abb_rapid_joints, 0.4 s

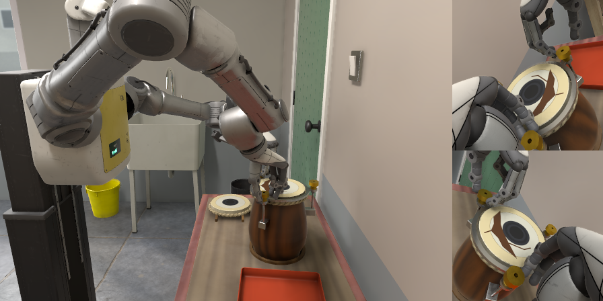R joints 115 63 -124 114 -96 20 -144, 549 -127 239, 0 0 -100, 74 67 0, 37, tips 14 25 134, 25 79 135, 7 77 135, -11 44 71. L joints 56 48 -39 114 -116 78 -158, 546 67 238, 0 0 -100, -72 70 0, 20, tips 16 -32 134, 26 -68 135, 6 -68 135, -11 -46 60. Torso joints 697. Base. Camera 481 -928 595, -4 96 -28, 100 4 -1
T_ROB_R: MoveAbsJ [115.0,63.2,-123.6,114.3,-96.0,20.4,-143.7], vmax, fine, tool0;
T_ROB_R: g_MoveTo 36.5;
T_ROB_R: Set_thumb [14.4,25.2,133.8];
T_ROB_R: Set_index [24.9,79.1,135.3];
T_ROB_R: Set_middle [6.5,76.8,135.3];
T_ROB_R: Set_ring [-10.7,43.6,71.4];
T_ROB_L: MoveAbsJ [55.5,47.6,-39.5,113.6,-115.6,77.7,-158.3], vmax, fine, tool0;
T_ROB_L: g_MoveTo 20.1;
T_ROB_L: Set_thumb [15.5,-32.0,133.7];
T_ROB_L: Set_index [25.8,-68.2,135.1];
T_ROB_L: Set_middle [6.3,-68.4,134.9];
T_ROB_L: Set_ring [-10.9,-46.4,59.9];
Set_torso [696.5];
Set_base [0.0,0.0,0.0];

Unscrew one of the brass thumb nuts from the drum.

T_ROB_R: MoveAbsJ [115.1,58.2,-117.8,118.3,-107.5,26.2,-125.7], vmax, fine, tool0;
T_ROB_R: g_MoveTo 34.9;
T_ROB_R: Set_thumb [14.2,25.1,133.8];
T_ROB_R: Set_index [25.9,75.1,135.6];
T_ROB_R: Set_middle [6.5,76.9,135.3];
T_ROB_R: Set_ring [-10.7,43.6,70.9];
T_ROB_L: MoveAbsJ [55.6,47.5,-39.5,113.7,-115.7,77.7,-158.1], vmax, fine, tool0;
T_ROB_L: g_MoveTo 5.3;
T_ROB_L: Set_thumb [15.6,-44.2,129.9];
T_ROB_L: Set_index [24.7,-61.6,133.2];
T_ROB_L: Set_middle [6.8,-62.4,133.0];
T_ROB_L: Set_ring [-10.8,-46.5,59.9];
Set_base [0.1,0.0,0.0];
